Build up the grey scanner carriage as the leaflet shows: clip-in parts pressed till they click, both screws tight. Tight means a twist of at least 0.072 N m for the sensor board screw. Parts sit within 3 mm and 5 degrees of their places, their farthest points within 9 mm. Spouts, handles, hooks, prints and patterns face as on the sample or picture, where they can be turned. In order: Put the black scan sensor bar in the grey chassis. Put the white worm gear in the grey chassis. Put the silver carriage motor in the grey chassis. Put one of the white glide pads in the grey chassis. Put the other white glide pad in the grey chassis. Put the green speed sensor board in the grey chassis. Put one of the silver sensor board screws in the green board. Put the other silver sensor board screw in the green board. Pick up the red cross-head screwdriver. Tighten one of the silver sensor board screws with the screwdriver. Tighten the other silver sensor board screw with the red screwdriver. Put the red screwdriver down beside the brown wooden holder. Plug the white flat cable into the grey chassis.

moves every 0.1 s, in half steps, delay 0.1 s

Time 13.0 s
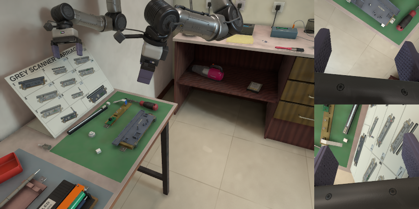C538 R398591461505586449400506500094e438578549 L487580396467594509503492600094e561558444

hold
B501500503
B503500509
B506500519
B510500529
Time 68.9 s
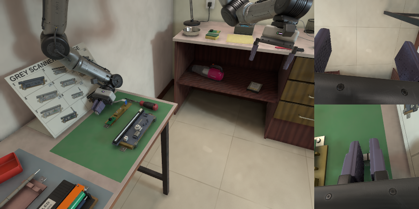C538 R420652439461540417410500543012e396571447 L588580403476594477416492554094e586558491

hold
hold
hold
hold
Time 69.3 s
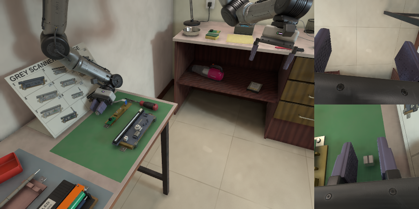C538 R420652439461540417410500543031e396571447 L588580403476594477416492554094e586558491

R500500500504500497500
R500500500511500494500
R500502498521500491500
R497504496529500488500
R499506496534500483500
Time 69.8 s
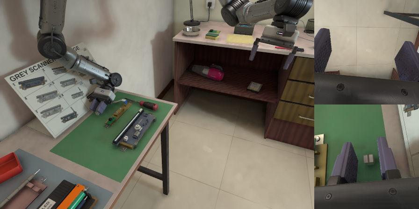C538 R420652439462548421410500543031e392569444 L588580403476594477416492554094e586558491

R500506498538500483500
R500506498536500483500
R500506498532500484500
R498506498526500486500
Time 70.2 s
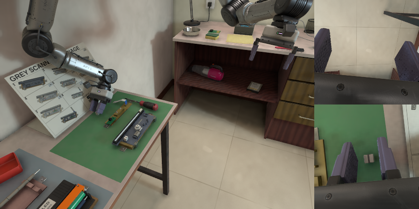C538 R420653438469570436410500543031e384564437 L588580403476594477416492554094e586558491

R498506498521500491500
R500504500513500494500
hold
hold
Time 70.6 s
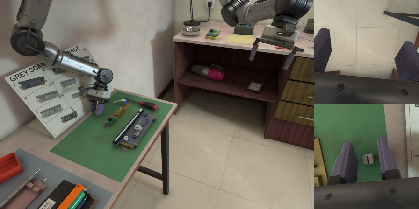C538 R420654438475582448410500543031e379561433 L588580403476594477416492554094e586558491

hold
R500500500500500500468
hold
hold
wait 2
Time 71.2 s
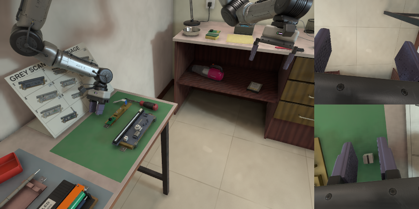C538 R420654438475582448410500543027e379560432 L588580403476594477416492554094e586558491

hold
hold
hold
R502490500502496500500
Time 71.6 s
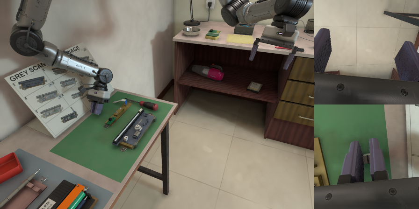C538 R420654438475582448410500543012e379560432 L588580403476594477416492554094e586558491

R504470499504492499500
R522456495506480501500
R549456492512460500500
R579466488516442500500
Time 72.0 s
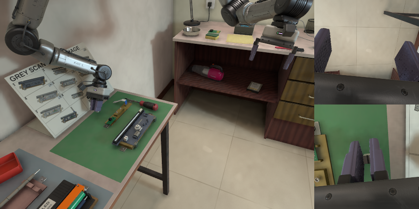C538 R422649438479583449407499536012e377558430 L588580403476594477416492554094e586558491

R595476486516434498500
R603484485512430498500
R607488486510430497500
R607492486505430495500
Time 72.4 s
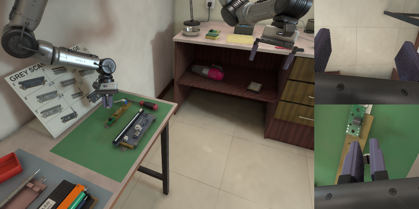C538 R440643435502589454400498491012e381558420 L588580403476594477416492554094e586558491

R605494486501428494500
R605498486497428492500
R605502486495430491500
R599504487492434489500
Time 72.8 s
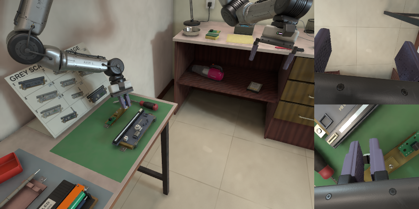C538 R463642432528588463418502443012e390560410 L588580403476594477416492554094e586558491

R587508489491440489500
R567514491491454491500
R546520494491468493500
R522518499495482495500
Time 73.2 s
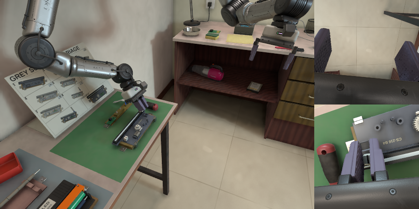C538 R481644429548584473449501414012e402562402 L588580403476594477416492554094e586558491

hold
R500502500
hold
hold
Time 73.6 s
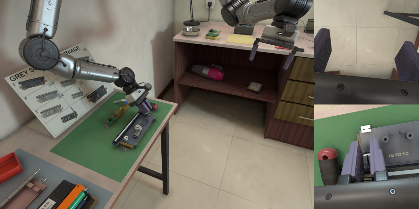C538 R484646429552582476457501410012e404562402 L588580403476594477416492554094e586558491

R500506500
R498512500498500500500
R498512500
R500508500
R500506498
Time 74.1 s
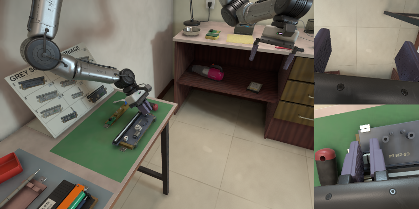C538 R484648429552582475457500410012e404563403 L588580403476594477416492554094e586558491

R500506500
hold
hold
hold
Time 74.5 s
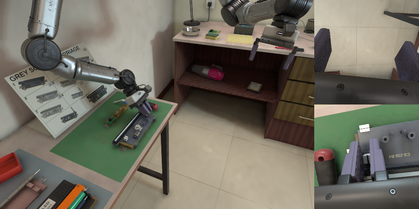C538 R484649429552582475457500410012e405563403 L588580403476594477416492554094e586558491

hold
R500504500
R500510500
R498516500
R498524500
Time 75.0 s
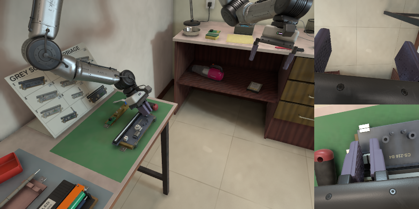C538 R484649429552582475457500410012e405564403 L588580403476594477416492554094e586558491

R498524500
hold
R498524500500500502500
hold
R498522500
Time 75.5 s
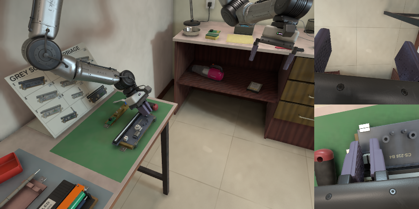C538 R484649429552582475457500410012e405564404 L588581403476594477416492554094e586558491

R500512500
R500504500500500502511
R500502500
hold
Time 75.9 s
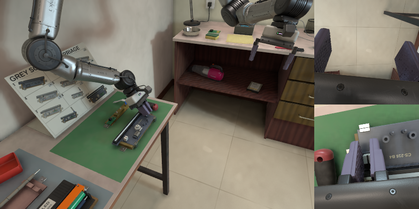C538 R484649429552582475457500410012e405564403 L588580403476594477416492554094e586558491

hold
hold
hold
R500496498500502500500
